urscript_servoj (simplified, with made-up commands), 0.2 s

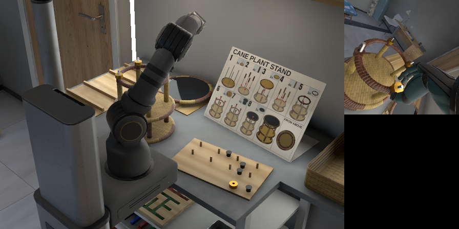R joints 29 31 57 90 12 66 -87, 437 202 250, 1 0 -100, -25 97 0, 34, tips 12 16 105, 17 63 105, 4 62 105. Torso joints 583. Base. Camera -671 -830 1005, 63 56 -53, 67 -74 1
servoj([0.5007, 0.5449, 0.9875, 1.5725, 0.2094, 1.1497, -1.5202])
rq_move(147)
set_thumb([0.012, 0.016, 0.105])
set_index([0.017, 0.063, 0.105])
set_middle([0.004, 0.062, 0.105])
set_torso([0.583])
set_base([0.000, 0.000, 0.0000])

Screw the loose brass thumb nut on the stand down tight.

servoj([0.2422, 0.8371, 0.9834, 1.1667, -0.0576, 1.6572, -1.8961])
rq_move(146)
set_index([0.018, 0.063, 0.105])
